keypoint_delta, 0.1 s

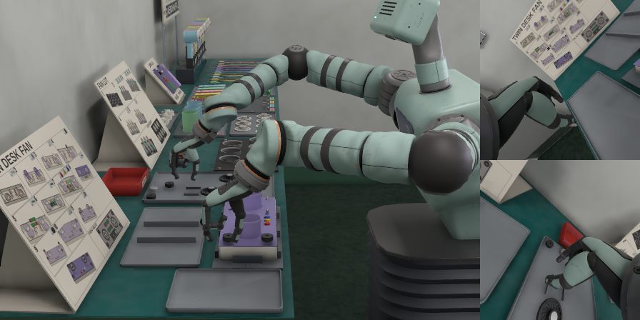R -149 550 1678, 0 100 0, -95 0 30, 20, tips 13 17 105, 13 62 105, 6 37 62. L -38 486 1133, 0 100 0, 100 0 -3, 18, tips 13 -17 105, 13 -61 105, 5 -36 62. Base. Camera 618, 0 29 96, 100 1 0

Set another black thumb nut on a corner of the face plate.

R472514552503500496496500502t500500500i500500500m500500500 L500500500495500499504500499t500500500i500500500m500500499 B500500500
